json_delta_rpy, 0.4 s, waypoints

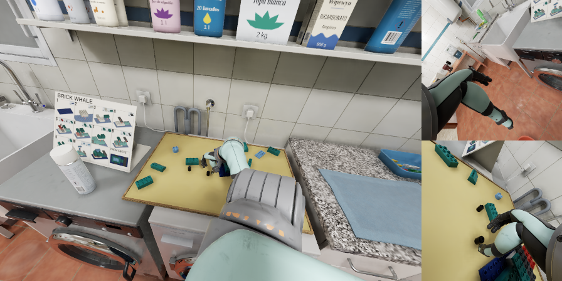R 238 -527 902, 0 0 -100, 92 -40 0, 37, tips 13 14 104, 20 64 105, 5 64 105. L 541 149 1095, 0 0 -100, -100 0 0, 81, tips 13 10 103, 18 -89 104, 3 -90 105. Base. Head -66 36. Camera 69 -80 1432, 28 -74 -61, -91 -41 7

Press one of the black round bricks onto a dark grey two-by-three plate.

{"right": {"position": {"x": -0.8, "y": 1.8, "z": -6.0}, "rotation": {"roll": 0.2, "pitch": 0.0, "yaw": 0.0}, "thumb": {"thumb_x": 0.2, "thumb_y": -0.1, "thumb_z": 0.0}, "index": {"index_x": -0.1, "index_y": -1.1, "index_z": 0.0}, "middle": {"middle_x": 0.0, "middle_y": -0.4, "middle_z": -0.5}}, "left": {"position": {"x": 0.3, "y": 0.1, "z": -0.6}}}
